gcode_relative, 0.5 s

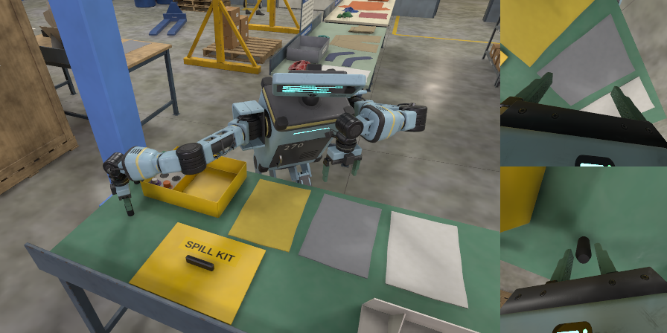R 134 -801 60, 0 0 -100, 100 9 0, 41. L 432 -7 248, 0 0 -100, 0 100 0, 110. Base. Camera 1257 -598 996, -77 23 -59, 29 96 -1

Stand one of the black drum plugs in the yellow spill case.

T1 G91 G1 X0.0 Y0.0 Z0.0 A0.0 B0.0 C0.0 S27.9
